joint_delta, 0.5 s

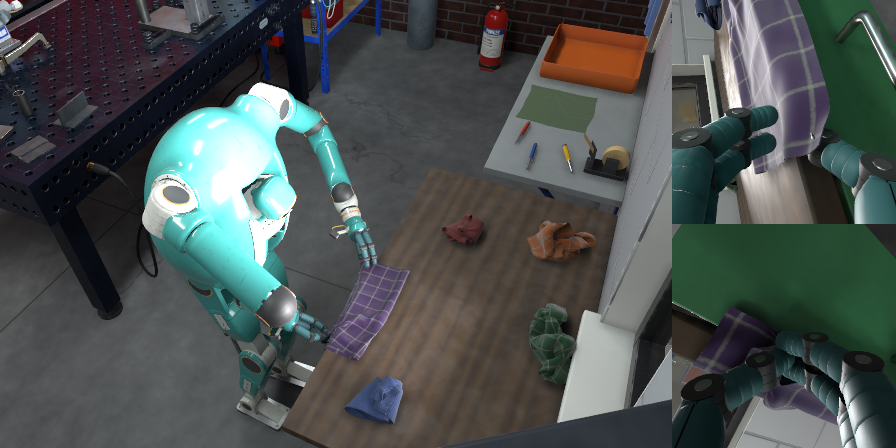R joints 74 25 -141 120 -15 -105 24, 336 -140 745, 88 12 -46, -37 78 -50, 0, tips 0 -1 141, 12 2 144, -12 4 145. L joints 3 51 -40 121 -162 17 -163, 363 119 791, 64 -64 -42, -30 30 -91, 10, tips 0 15 144, 12 -12 146, -12 -13 145. Torso joints 486. Base. Camera 806 -933 2078, -33 63 -70, 91 42 -4

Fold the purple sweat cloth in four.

Rt500514492i500488494m500486493 L494503501502499496500490t500485494i500513496m500513496
